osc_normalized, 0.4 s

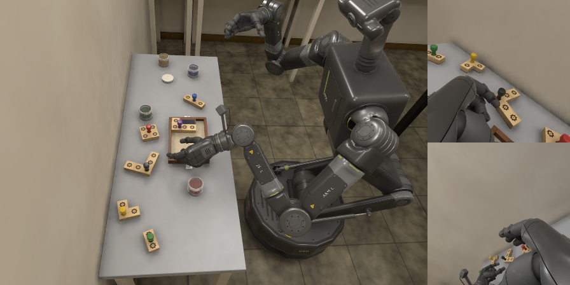R 427 -174 300, 6 100 -5, 100 -6 3, 96, tips 15 -12 123, 21 106 124, 4 106 125, -13 107 122, -28 104 102. L 633 174 76, 71 -44 -55, -54 -84 -2, 36, tips 15 -12 124, 15 -82 125, 7 -44 74, -10 -40 66, -21 -40 59. Camera 586 764 851, -7 -63 -78, -100 -1 10

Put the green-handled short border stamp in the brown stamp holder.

[0.001, 0.002, 0.000, 0.000, 0.000, 0.000, -1.00, 0.000, 0.000, 0.000, 0.000, 0.000, 0.000, 0.000, 0.000, 0.000, 0.000, 0.000, 0.000, 0.000, 0.000, 0.000, 0.035, 0.581, 0.045, -0.002, 0.012, 0.102, 0.23, 0.000, 0.000, 0.000, 0.000, 0.000, 0.000, 0.000, 0.000, 0.000, 0.000, 0.000, 0.000, 0.000, 0.000, 0.000]
